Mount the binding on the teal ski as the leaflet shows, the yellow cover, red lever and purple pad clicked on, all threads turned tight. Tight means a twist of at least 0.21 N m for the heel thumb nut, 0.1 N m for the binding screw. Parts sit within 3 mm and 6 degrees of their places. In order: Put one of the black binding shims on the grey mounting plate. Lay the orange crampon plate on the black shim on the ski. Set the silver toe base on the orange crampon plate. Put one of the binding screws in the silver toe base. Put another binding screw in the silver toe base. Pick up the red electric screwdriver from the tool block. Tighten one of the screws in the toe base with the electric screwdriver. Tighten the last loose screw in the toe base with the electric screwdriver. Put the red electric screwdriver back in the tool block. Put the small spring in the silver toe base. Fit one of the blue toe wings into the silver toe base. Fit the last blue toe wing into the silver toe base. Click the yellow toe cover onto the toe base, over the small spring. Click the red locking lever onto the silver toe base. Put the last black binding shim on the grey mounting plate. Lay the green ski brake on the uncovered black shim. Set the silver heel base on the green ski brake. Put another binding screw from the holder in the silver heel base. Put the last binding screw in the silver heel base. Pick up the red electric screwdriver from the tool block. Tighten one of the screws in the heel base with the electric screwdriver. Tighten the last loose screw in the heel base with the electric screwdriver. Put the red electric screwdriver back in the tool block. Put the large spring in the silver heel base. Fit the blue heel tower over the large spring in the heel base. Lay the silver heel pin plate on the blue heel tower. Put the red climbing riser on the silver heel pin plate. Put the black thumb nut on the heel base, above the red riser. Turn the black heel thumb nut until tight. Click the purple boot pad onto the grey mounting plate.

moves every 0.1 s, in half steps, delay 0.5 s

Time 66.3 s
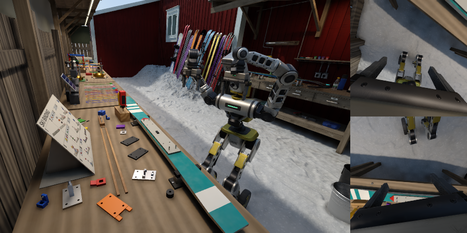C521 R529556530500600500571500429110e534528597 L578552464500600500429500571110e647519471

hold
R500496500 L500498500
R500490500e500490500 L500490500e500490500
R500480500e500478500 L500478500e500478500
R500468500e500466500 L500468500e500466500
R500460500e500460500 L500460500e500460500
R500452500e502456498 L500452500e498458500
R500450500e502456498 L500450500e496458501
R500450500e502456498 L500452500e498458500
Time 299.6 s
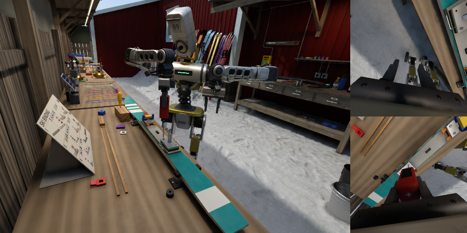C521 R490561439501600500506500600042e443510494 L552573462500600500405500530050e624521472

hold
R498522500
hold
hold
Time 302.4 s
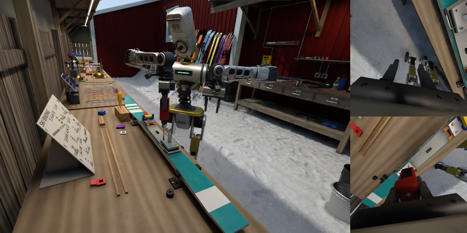C521 R490563439501600500506500600042e443512494 L552573463500600500405500530050e624521472

hold
hold
hold
R498510498
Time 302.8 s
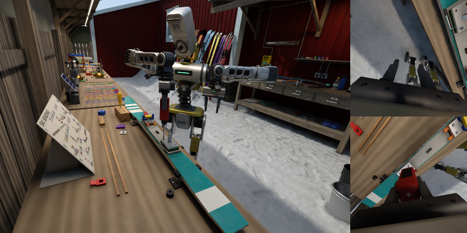C521 R490563439501600500505500600042e442512494 L552573463500600500405500530050e624521472

R498502498
R498500500502500500500
R498500500502496500500
R498496500
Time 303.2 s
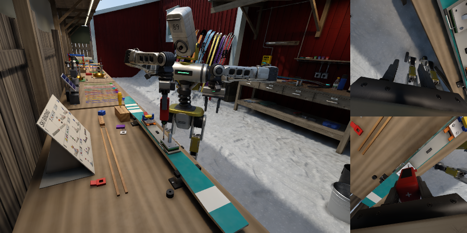C521 R490563439501600500504500600042e442512494 L552573463500600500405500530050e624521472

R500492500
R500482502500500502500
R504472503
R524466511500502500500
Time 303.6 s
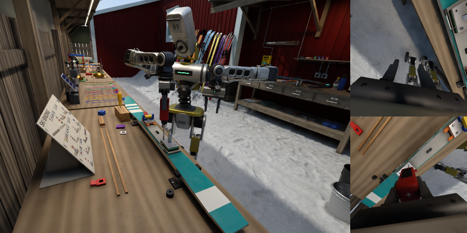C521 R490563439502600500503500600042e442512494 L552573462500600500405500530050e624521472

R541470521500504500500
R539488521500504500500
R526502515
R513506506500502500500
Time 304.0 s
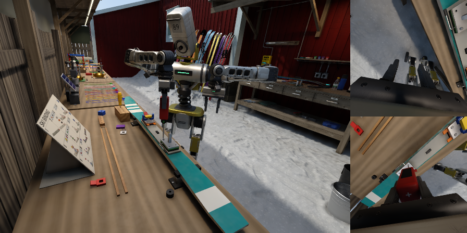C521 R490560439501600501503499600042e443510494 L552573462500600500405500530050e624521472

hold
hold
hold
R500506500
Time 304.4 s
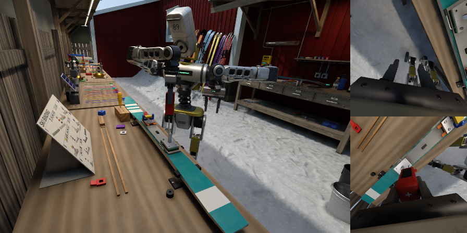C521 R497556442501600501505499600042e446508494 L552573462500600500405500530050e624521472

R502516500
R500518500
R500514500
R500512500
R500514500
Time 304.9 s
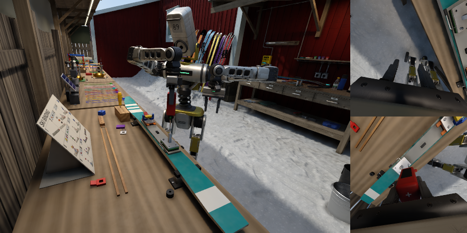C521 R498557443501600501506499600042e446508493 L552573462500600500405500530050e624521472

R498514502500500500500
R498518500
R500520500
hold
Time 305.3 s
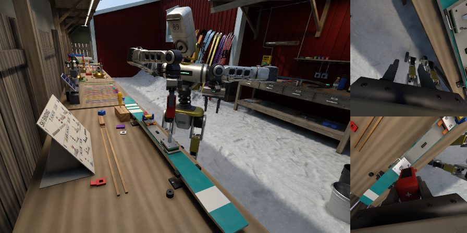C521 R498561443501600501506499600042e446510493 L552573462500600500405500530050e624521472

R500522500
hold
hold
hold
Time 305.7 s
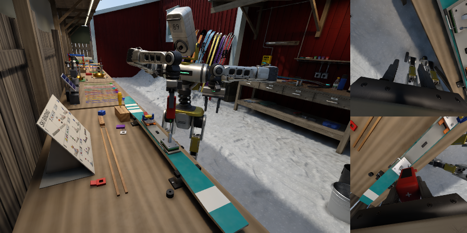C521 R498562443502600500506500600042e446510493 L552573463500600500405500530050e624521472

hold
hold
R500522500
hold
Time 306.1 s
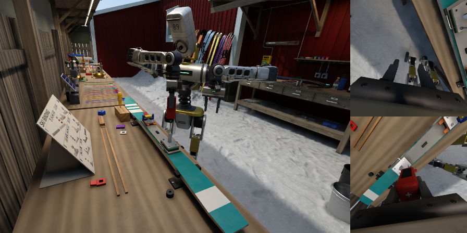C521 R498562443501600500506500600042e446510493 L552573463500600500405500530050e624521472

hold
hold
hold
hold
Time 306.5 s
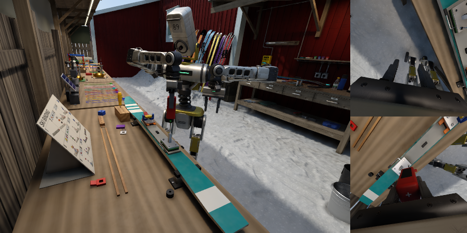C521 R498562443501600500506500600042e446510493 L552573463500600500405500530050e624521472

R500520498
hold
R500520500
R500520500
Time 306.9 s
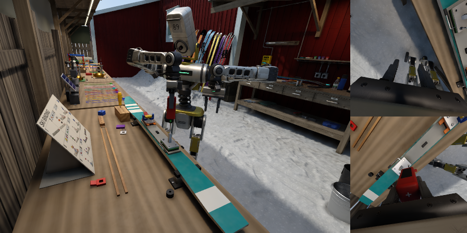C521 R498562443501600500506500600042e446511493 L552573463500600500405500530050e624521472

hold
hold
R500520500
hold
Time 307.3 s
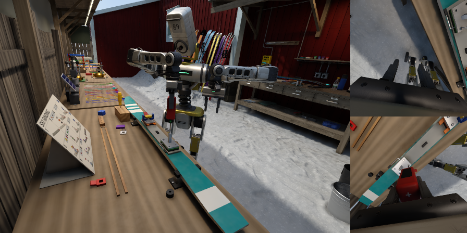C521 R498562443501600500506500600042e446511493 L552573463500600500405500530050e624521472

R498520500
hold
hold
R500520498
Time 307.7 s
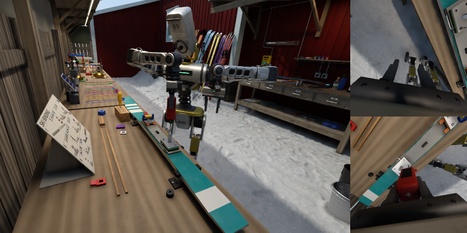C521 R498563443501600500506500600042e446511493 L552573463500600500405500530050e624521472

hold
hold
hold
hold
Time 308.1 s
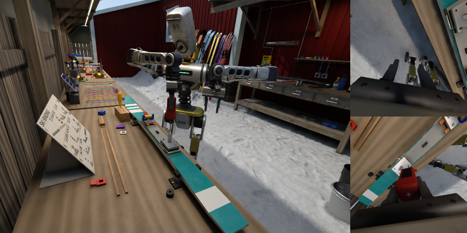C521 R498563443501600500505500600042e445511493 L552573463500600500405500530050e624521472

hold
R500512500
R500504500
R498502500500500500500
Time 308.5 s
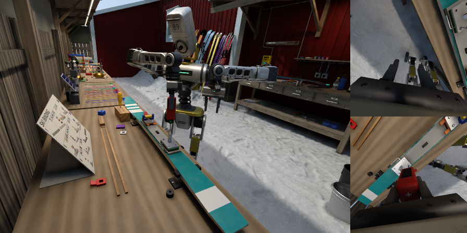C521 R498563443501600500504500600042e446511493 L552573463500600500405500530050e624521472

R498500500500498500500
R500498500500498500500
R500494500
R500486500
R494478503
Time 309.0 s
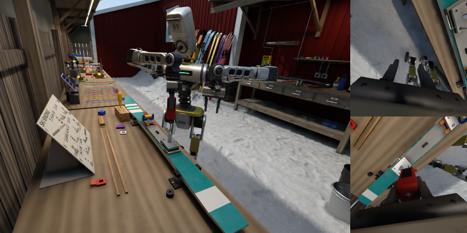C521 R498563443501600500504500600042e445511493 L552573462500600500405500530050e624521472

R464478517
R428482535
R407484562
R406488587
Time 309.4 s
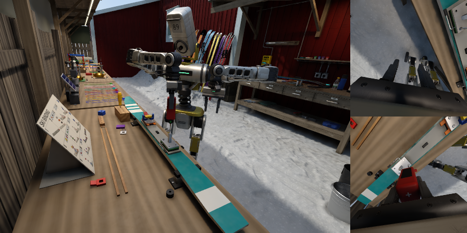C521 R498562443501600500503500600042e445510493 L552573462500600500405500530050e624521472

R408492599
R410494602
R410492602
R413494604
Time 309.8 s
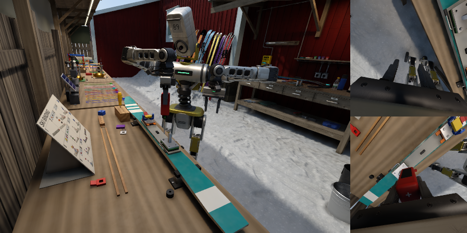C521 R485558450501600500503500600042e432508500 L552573462500600500405500530050e624521473

R413496604502510502500
R413496606502522500500
R415496606502532500500
R415498606502538500500
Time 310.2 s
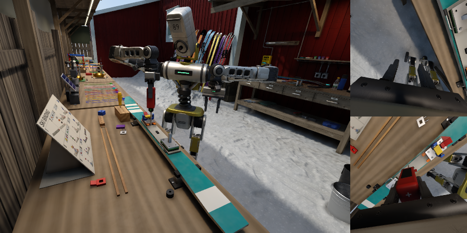C521 R466557472501600499503501600042e411509519 L552573462500600500405500530050e624521473

R417500605502542500500
R417500605502546500500
R417500605502548502500
R421502605502546502500
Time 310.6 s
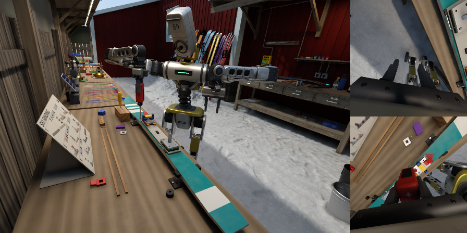C521 R448556494501600499517500599042e397514545 L552573462500600500405500530050e624521473

R435502589500538500500
R448504569500532500500
R455504560502528500500e535522572
R450506567502528500500e547512585
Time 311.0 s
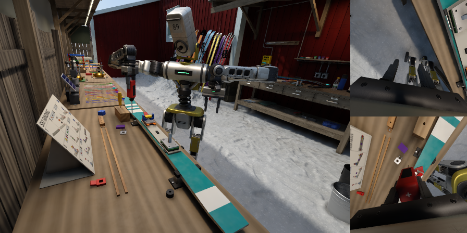C521 R430557517501600499548500588042e395526576 L552573462500600500405500530050e624521473

R442510584500532500500e570502604
R443514590500534500500e584486608
R458520578502528502500e580476589
R479524553502520502500e564472562
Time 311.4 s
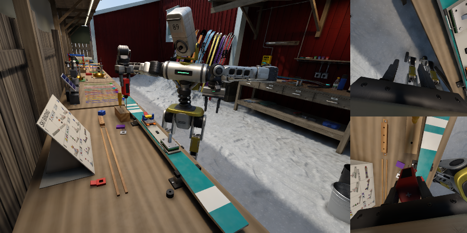C521 R418558533502600499568500573042e402536596 L552573462500600500405500530050e624521473

R499522524500512502500e541480535
R507514507500506500500e518488514
R506506499
hold
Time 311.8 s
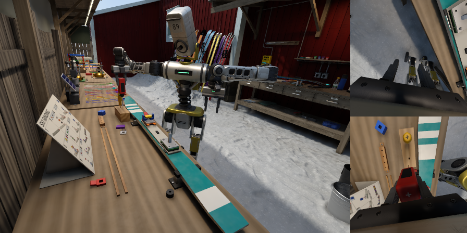C521 R407561551501600499583499556042e419533617 L552573462500600500405500530050e624521472

hold
hold
R500506500
R500514500e509484505
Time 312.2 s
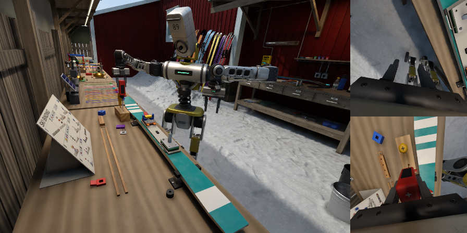C521 R408565554501600499586500551042e424531622 L552573462500600500405500530050e624521472

R500524502e515474510
R500528502
R500526500
R500520500
R502510500
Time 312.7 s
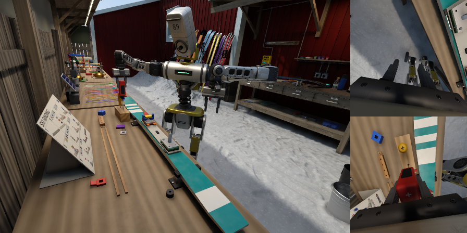C521 R408567554501600499586499551042e425529622 L552573462500600500405500530050e624521472

hold
R500498500
hold
R500500500
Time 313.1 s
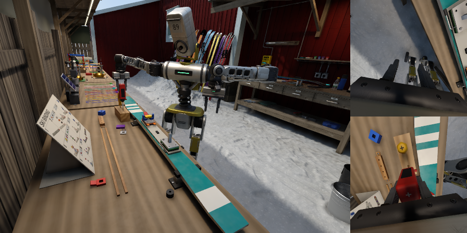C521 R408572554501600499586499551042e427527623 L552573462500600500405500530050e624521473

R500508500
R500520500
R500534500
R502542500
R502538502e502506502
R500526502
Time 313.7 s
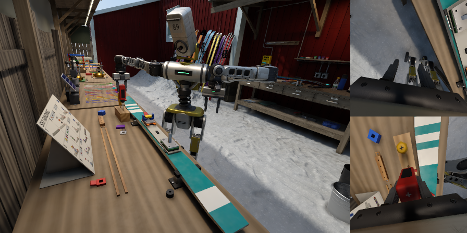C521 R408573554501600499586499551042e427527624 L552573462500600500405500530050e624521473

R500512500
hold
hold
hold
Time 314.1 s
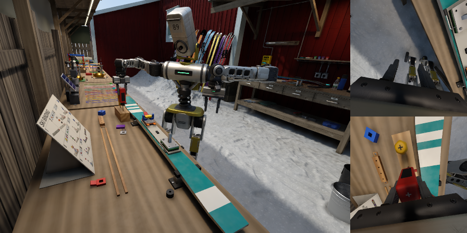C521 R408580554501600499586499551042e427527624 L552573462500600500405500530050e624521473

R500500500500500500514
hold
hold
hold
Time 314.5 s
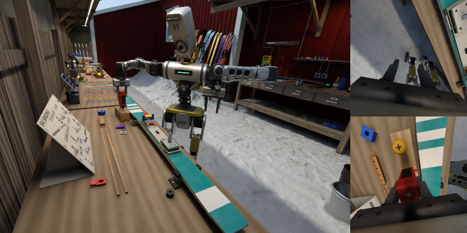C521 R408584554501600499586499551042e428528624 L552573462500600500405500530050e624521472

R500496500
R500490500
R500478500
R500466500
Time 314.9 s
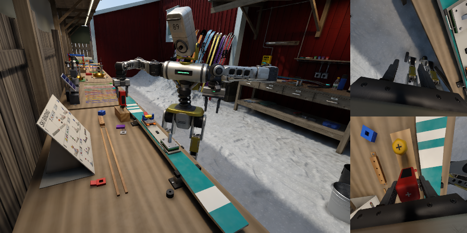C521 R408584554501600499586500551056e428528624 L552573462500600500405500530050e624521472

R500452500
R500438500e493500495
R487426492504492501500e476482483
R461414477509480507500e457442461
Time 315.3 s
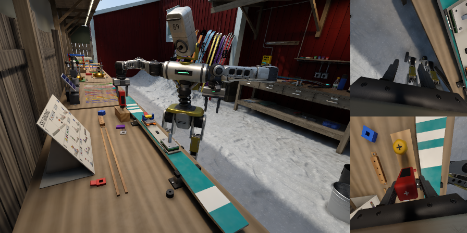C521 R408582554501600499586500551056e428527624 L552573462500600500405500530050e624521472

R432434458511468509500e444424441
R407482439513464510500
R392526431514462512483
R388550430512460515500
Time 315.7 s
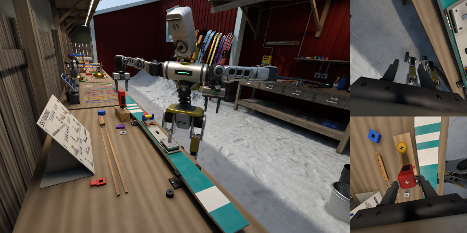C521 R407571554501600499586500551056e427527624 L552573462500600500405500530050e624521472

R393562433512458517500
R397568435510456519500
R397572435509456521500
R397574435509456523500
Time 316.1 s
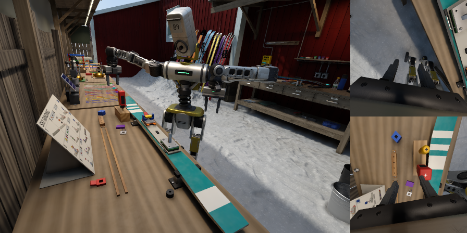C521 R389563543492599509569499572039e411517607 L552573462500600500405500530050e624521473

R399574434507456523500
R401576434505454522500
R401576436503456522500
R403576434501456524500
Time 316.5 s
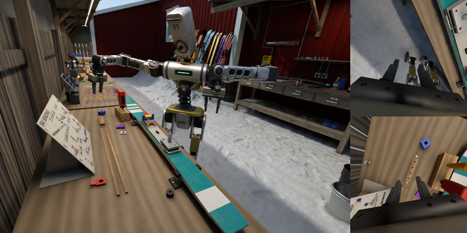C521 R367576529477597512544500590039e400523591 L552573462500600500405500530050e624521473

R403576434501458522500
R403576432499460520500
R409570437499464520500
R422558445498470516500
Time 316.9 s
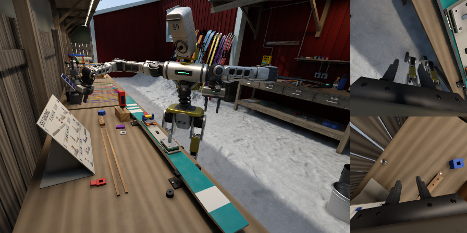C521 R348590517463593507517500598039e396530581 L552573462500600500405500530050e624521473

R438540458498478512500
R458522469497486510500
R476510483499492506500
R489502493
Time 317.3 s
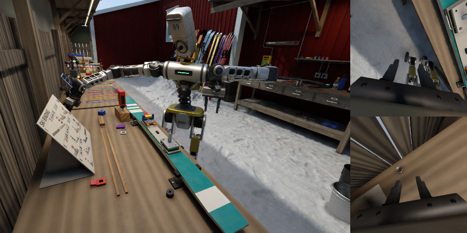C521 R326608501449586493486500599039e394544563 L552573462500600500405500530050e624521473

hold
hold
hold
R498512498
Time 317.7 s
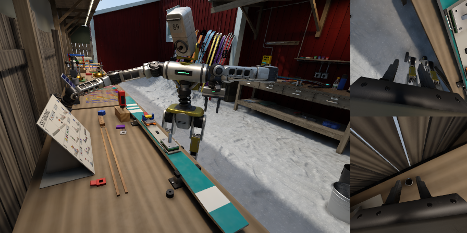C521 R317614495445582486475500597039e396550553 L552573462500600500405500530050e624521473

R498526496
R499542496
R500550498500500502500
R500546498
R500534498
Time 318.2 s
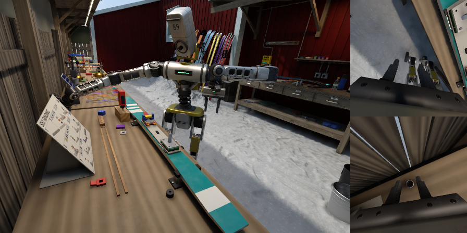C521 R316614494445582485474500597039e397551550 L552573462500600500405500530050e624521472

R500516500
hold
hold
hold
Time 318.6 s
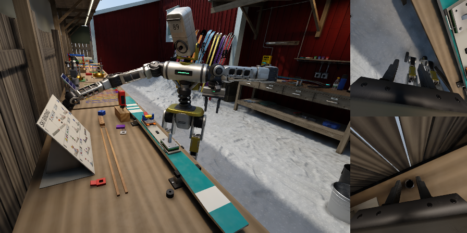C521 R316622494445582486474500597039e399554546 L552573462500600500405500530050e624521472

R500500500500500500461
hold
hold
hold
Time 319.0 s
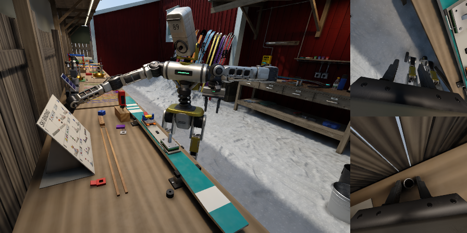C521 R316626494444582485474500597039e400557543 L552573462500600500405500530050e624521472

hold
hold
R500492500
R500478502500498498500
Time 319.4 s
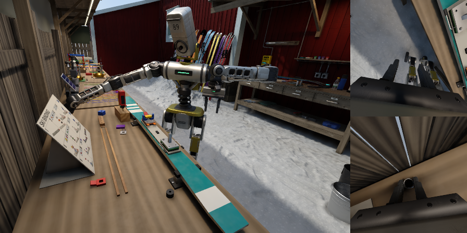C521 R316626494444582485474500597026e400557543 L552573462500600500405500530050e624521472

R499448504501496496500
R499416506501492492500
R501388506503490490500
R503372508503488490500
R508366503505486489500
R514368500505484489500
R519368493505484489500
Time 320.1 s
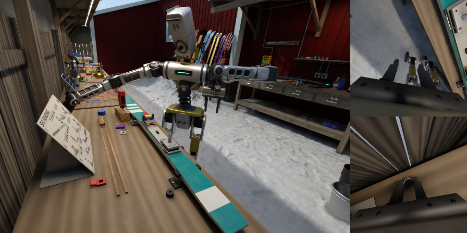C521 R316621494446583485473500596026e398554547 L552573462500600500405500530050e624521472

R525370491505486489500
R532372484505486491500
R538374479505484491500
R549378472505484491500e507446461
